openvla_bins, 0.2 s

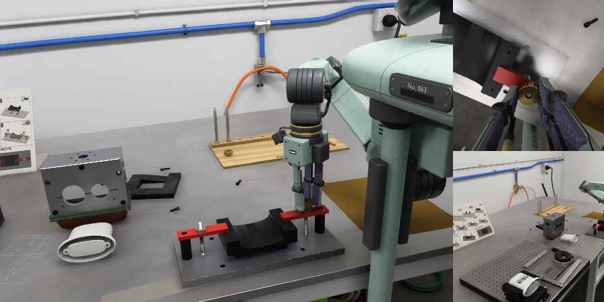R 170 103 874, 6 94 35, 75 -27 60, 28. Base. Camera 516, -6 -94 -35

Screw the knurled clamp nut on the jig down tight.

128 128 128 133 206 157 39 128 128 128
